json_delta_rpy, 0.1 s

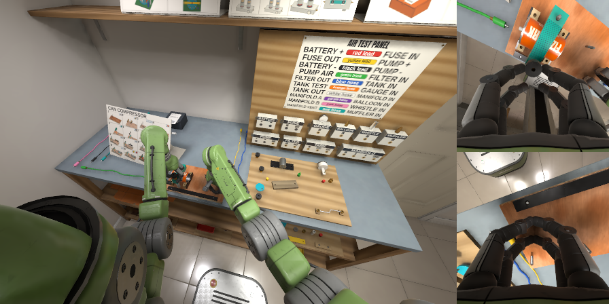R 476 159 32, 0 1 -100, 29 96 1, 0, tips 18 -4 145, 18 5 145, -18 5 145, -18 -4 145. L 436 351 126, 0 0 -100, 43 -90 0, 24, tips 19 20 147, 18 -19 147, -18 -16 147, -18 18 146. Base. Camera 106 18 740, 66 15 -74, 23 -97 0

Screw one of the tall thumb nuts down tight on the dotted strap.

{"left": {"position": {"x": 0.0, "y": 2.4, "z": -0.2}, "rotation": {"roll": 0.1, "pitch": -0.3, "yaw": -7.9}, "grip": 0.06, "thumb": {"thumb_x": 0.0, "thumb_y": -7.3, "thumb_z": -2.5}, "index": {"index_x": 0.0, "index_y": 10.3, "index_z": -2.9}, "middle": {"middle_x": 0.0, "middle_y": 10.3, "middle_z": -4.0}, "ring": {"ring_x": 0.0, "ring_y": -9.2, "ring_z": -3.0}}}
